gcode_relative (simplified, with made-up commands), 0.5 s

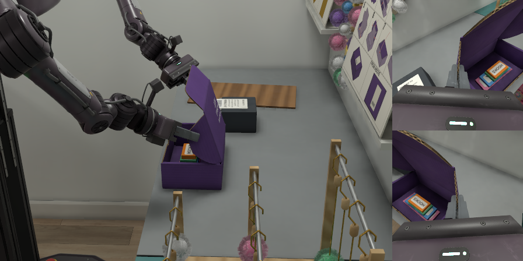R 488 -105 167, 74 45 -50, 59 -79 18, 2. L 484 175 168, 74 -45 -50, -60 -78 -19, 2. Base. Camera 634 -1277 767, -10 89 -44, 99 11 -2

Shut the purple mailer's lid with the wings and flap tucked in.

T1 G91 G1 X-6.5 Y13.2 Z-2.4 A4.8 B1.3 C-17.3 S0.0
T2 G91 G1 X-7.5 Y-14.9 Z-2.2 A-5.2 B1.3 C18.6 S0.3
